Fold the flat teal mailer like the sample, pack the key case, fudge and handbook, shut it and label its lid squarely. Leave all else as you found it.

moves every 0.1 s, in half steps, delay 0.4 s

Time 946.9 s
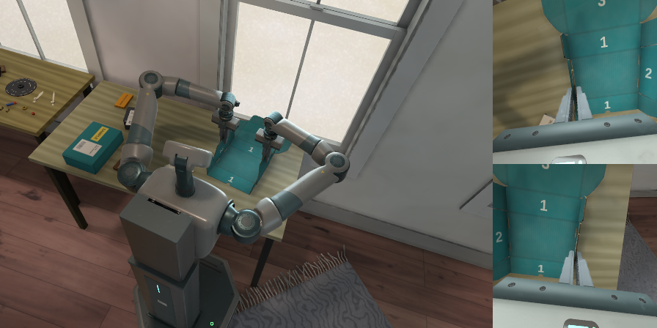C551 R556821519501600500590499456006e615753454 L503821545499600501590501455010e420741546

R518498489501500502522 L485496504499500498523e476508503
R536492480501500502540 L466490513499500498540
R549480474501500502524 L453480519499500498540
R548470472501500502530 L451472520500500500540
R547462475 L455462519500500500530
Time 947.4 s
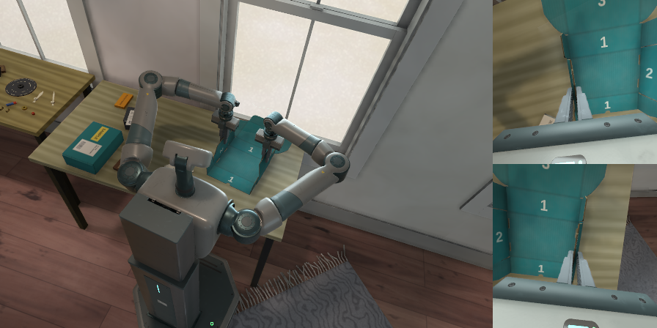C551 R556821519501600500590499456024e615753454 L503821545500600501590501455010e420741546

R534458474500500500491 L466456520500502500528
R493458460 L498454532500510500500
R443464445500500500483 L532456541501522502500
R401478436e469470540 L547474543501540502500
R379494438500500500490 L545492535501556502503
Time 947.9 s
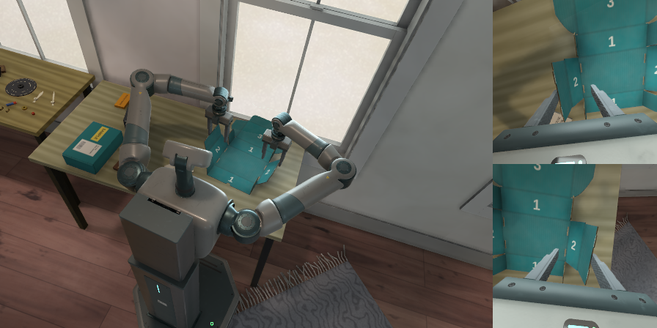C551 R564817514500600500590500456080e619752447 L494816549500600501589500455086e412739545

R369508441 L535508528500568500500e536530511
R364516444498500501491 L529512523500574500500
R365520446 L527514524502576499500
R365524448500500500490 L529516521502576499500
R364526453 L529516521502576499500
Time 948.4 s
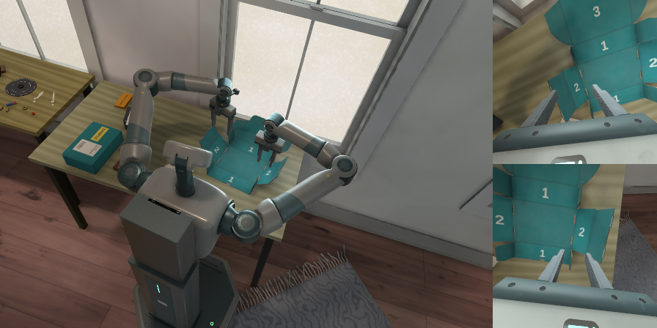C551 R548811504500600500590500456052e616746449 L500811557500600500574500433088e417739545

R364528459502500499489 L529514521502576499504e529534508
R362534474506500498500 L527514522500576500500e529530507
R364538488510500497489 L527514522500576500500
R365546506513500496500 L529516521500576500500
R369550522515500496489 L529516521502576499500
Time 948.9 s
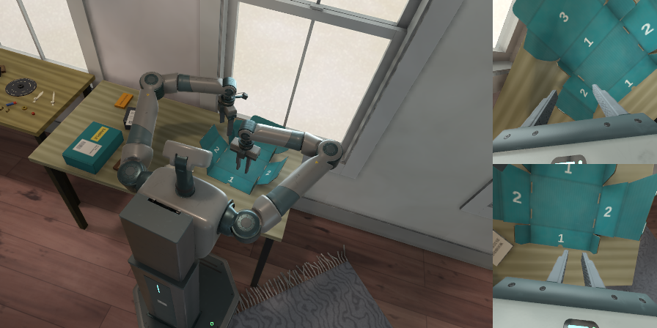C551 R524815495501600500589499455022e606743462 L505813561500600500536500407088e421743546

R372552533517500493500 L529516521502576499500
R380552539519500493500 L529520521502572499503
R399552540515500494500 L524536520502554499500
R425550535 L520546519502534499500e524540506
R455536525506500500500 L514542513
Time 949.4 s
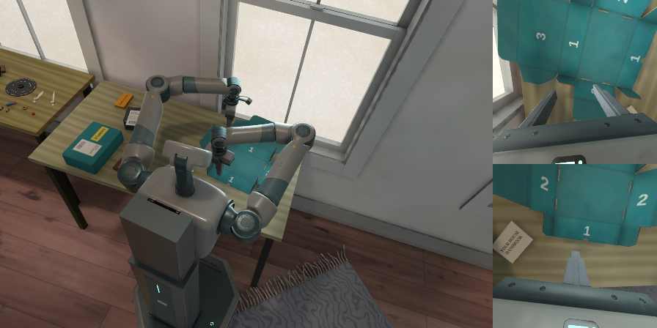C551 R498823496505600507589499455000e582741482 L510816566500600500485500401092e427747547

hold
L502510501
L501502498500502500500
hold
hold
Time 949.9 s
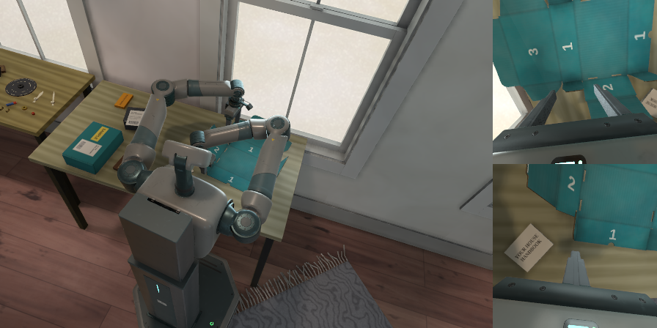C551 R481832503508599515589499455000e559745493 L514823570500600500456500410095e432752548

hold
hold
R504534505500498500500e494526508 L498532499
R506562513 L496564501502498499500
R510570522 L496588501
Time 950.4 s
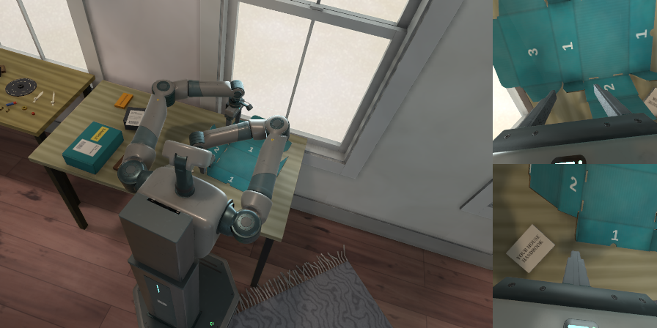C551 R480833503508598516589500455000e558745494 L514824571500600500455500411095e433753548

R513554525 L498588499
R513530525 L495564491
R514512521502500499500 L493536483
R512492520505500496500 L493514483
R512478520509500495500
R513466523515500494500
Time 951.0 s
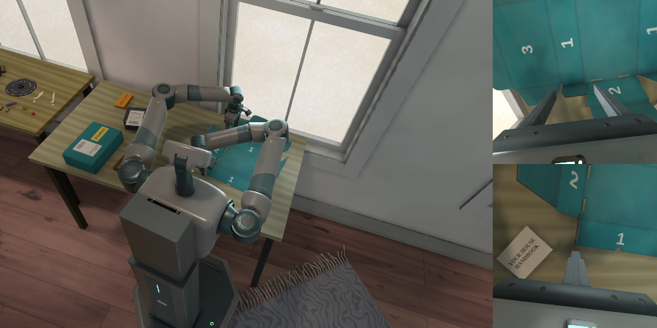C551 R481842507508599515590500456000e558751495 L514834571500600500456500410095e432759549

R516460529518500491500
R520460536520500490500
R524462543522500490500 L500502492
R529468552522500490500
R533472559522500490500
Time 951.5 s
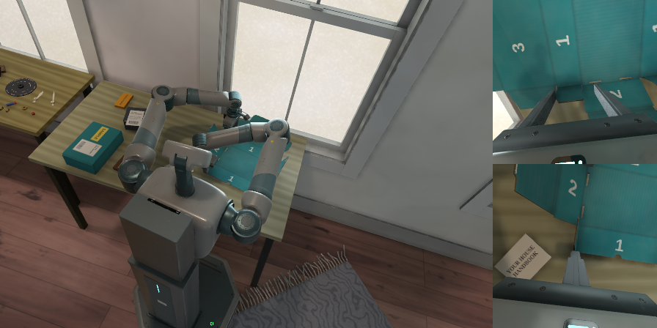C551 R484840511509598519590500456000e559749494 L513839570501600501456501410096e430762549

R534480561522502488500
R537488565522502488500
R537496566522502488500e488498503 L496496487
R535502565520500490500e493504504 L493488481
R528504548 L490476472
